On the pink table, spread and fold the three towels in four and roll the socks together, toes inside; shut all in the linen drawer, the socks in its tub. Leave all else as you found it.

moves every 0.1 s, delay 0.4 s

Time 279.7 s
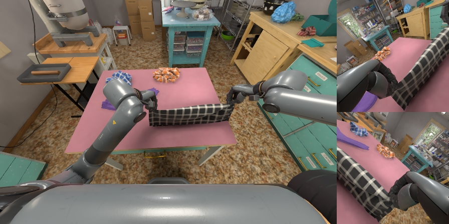C554 R575604343494600498475501597000t517550619i524556624m506558624r487553621e621522247 L478605334514599496478499402000t516455621i524444624m506444624r487449621e416611261 E500554

R499516515499503498500e496505524 L499517515499497502500
R498516515498503498500e495507525 L499516515499497503500
R498517515498503498500e495508523 L499516515498497503500
R498516516498503498500e494508523 L499517515498496503500
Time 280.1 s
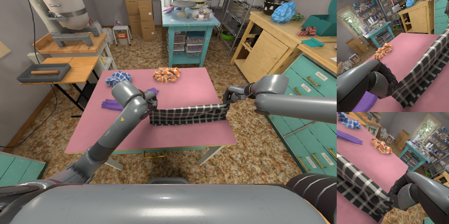C555 R574612349496600497482502598000t517550619i524556624m506558624r487553621e620522258 L478612341511599495482497402000t516455621i524444624m506444624r487449621e416611262 E500554

R498515516498503498500 L499516515498496503500
R498515516498503498500 L499515516498497503500
R499516516497504498500 L499516516497497503500
R499515517497504499500 L499516516497497503500
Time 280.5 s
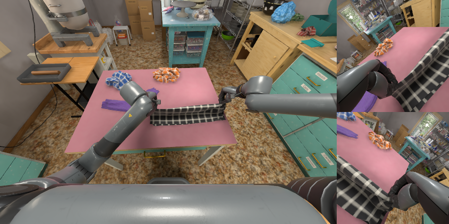C555 R573620356499600494487506599000t517550619i524556624m506558624r487553621e617525269 L477620348507599492487493401000t516455621i524444624m506444624r487449621e418610266 E500554

R498515517496504499500 L498516517496496503500
R498514517495504499500 L498514517495496502500
R499512516495503500500 L499512516496497502500
R499510514496503500500 L499511514496497502500
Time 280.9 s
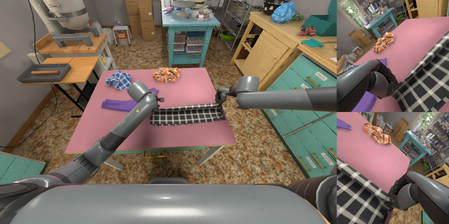C554 R573627363501599489493511599000t517550619i524556624m506558624r487553621e613528280 L476627355503599488492488401000t516455621i524444624m506444624r487449621e421609271 E500554

R499508510497502500500 L499508510497498501500
R499505507498501500500 L499505506498499501500
R500502503499501500500 L499503503499499501500
hold
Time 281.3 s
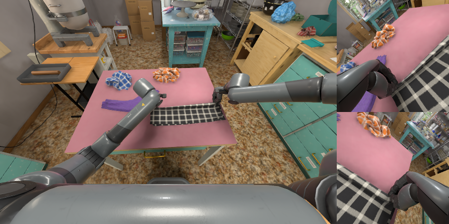C555 R572633370500598481498519598000t517550619i524556624m506558624r487553621e607531289 L476633362500598481498481402000t516455621i524444624m506444624r487449621e425607277 E500554

hold
hold
hold
R500499500t504519490 L500499500t505474486m500510496
